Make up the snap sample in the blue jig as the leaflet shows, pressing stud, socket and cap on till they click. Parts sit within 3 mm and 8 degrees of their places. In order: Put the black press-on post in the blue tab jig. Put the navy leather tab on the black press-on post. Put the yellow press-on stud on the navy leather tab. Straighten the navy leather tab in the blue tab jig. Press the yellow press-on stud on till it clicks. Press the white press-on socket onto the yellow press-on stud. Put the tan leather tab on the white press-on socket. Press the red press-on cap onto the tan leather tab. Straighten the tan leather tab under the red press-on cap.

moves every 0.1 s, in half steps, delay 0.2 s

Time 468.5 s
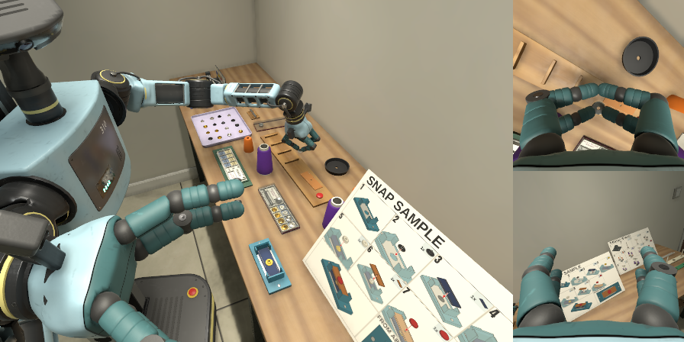C541 R492552280600507503502522403112t519434631i519566631m481566631r481434631e427621259 L534653451527595513578486438000t519506609i519493609m481488610r481512610e448609472

L496472424502546492500
L490474418503548493500
L484476413504548495500
L477478410505548497500
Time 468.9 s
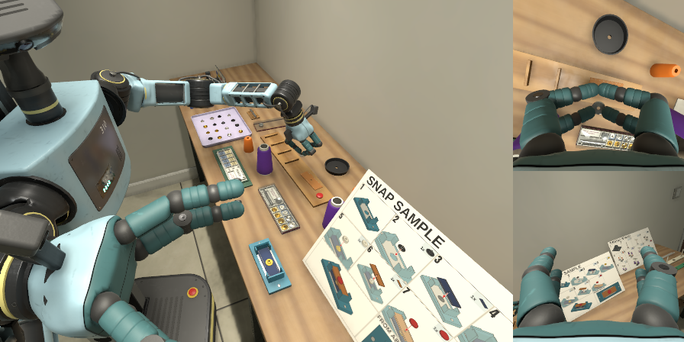C541 R492552280600507503502522403112t519434631i519566631m481566631r481434631e427621259 L534648439535594505557483420000t519506609i519493609m481488610r481512610e449609472

L472482406506546498500
L469486401507546500500e517506472
L465490396507546500500e520508465
L461494394507546500500
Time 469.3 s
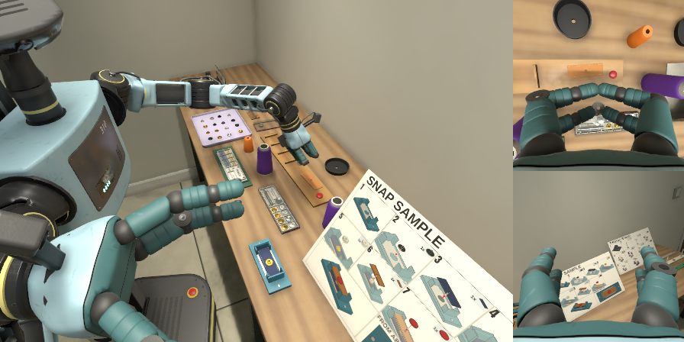C541 R492552280600507503502522403112t519434631i519566631m481566631r481434631e427621259 L531645425537593499535485408000t519506609i519493609m481488610r481512610e450609470

L459498393508546502500
L455502391508548502500
L453508388507548503500
L452514386507548503500
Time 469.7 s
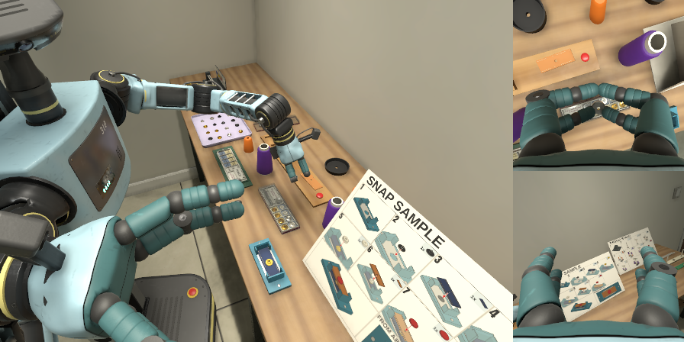C541 R492552280600507503502522403112t519434631i519566631m481566631r481434631e427621259 L525644404535593493505491401000t519506609i519493609m481488610r481512610e454610464

L450522384506546501500
L449528385506548501500
L449536385504548499500
L452544386503548498500
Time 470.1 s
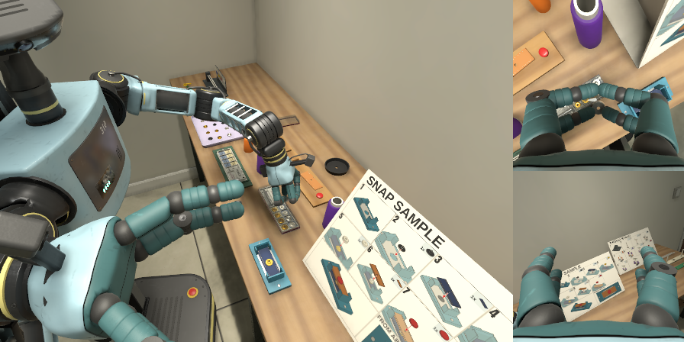C541 R492552280600507503502522403112t519434631i519566631m481566631r481434631e427621259 L517647384531594488477495403000t519506609i519493609m481488610r481512610e458610455

L453552388502546496500i500501499
L458558391501544494500e501526432
L461562401501542494500e496528436
L470562429499532496500
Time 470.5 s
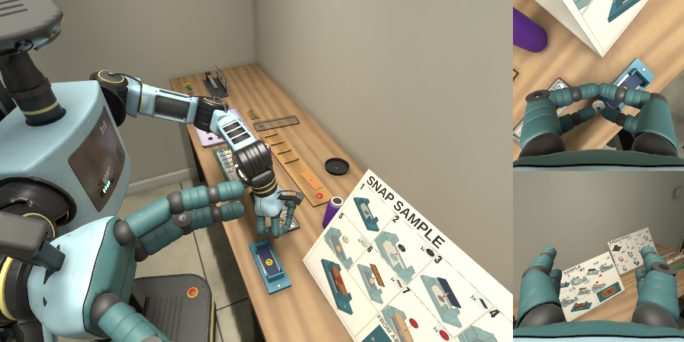C541 R492552279600507503502522403112t519434631i519566631m481566631r481434631e427621259 L508654364528594482451498413000t519506609i519493609m481488610r481512610e460612444

L480556458
L491538482499508498500
hold
hold
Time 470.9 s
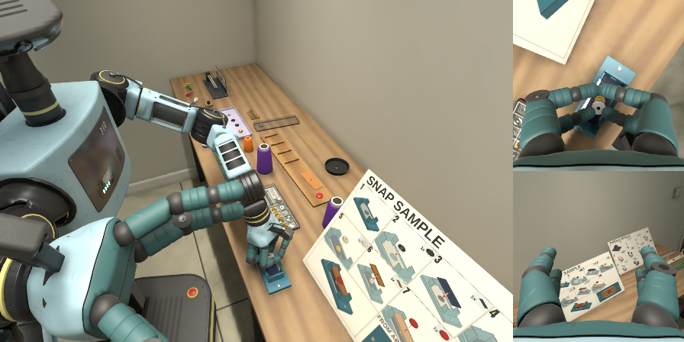C541 R492552279600507503502523403112t519434631i519566631m481566631r481434631e427621259 L504665352527594478437500422000t519506609i519493609m481488610r481512610e460617435

hold
L498500504
hold
hold
hold
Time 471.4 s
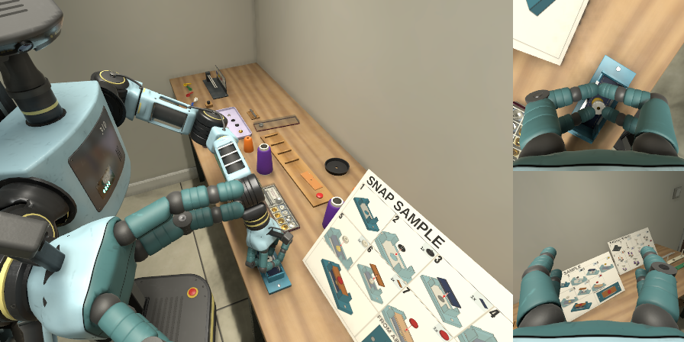C541 R492552279600507504502522403112t519434631i519566631m481566631r481434631e427621259 L504666351527594478436500423000t519506609i519493609m481488610r481512610e459617434

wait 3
L500502500
L502504499503500501500
L502506499
L501506502
L498506501
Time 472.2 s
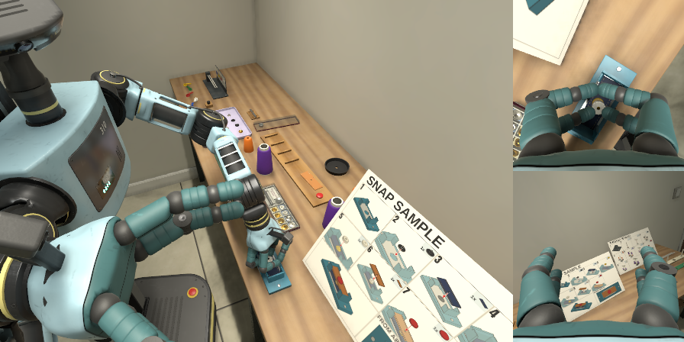C541 R492552280600507504502522403112t519434631i519566631m481566631r481434631e427621259 L504667351527594478436500423000t519506609i519493609m481488610r481512610e459617434

L498508501
L498510501
L498512501
L500516500
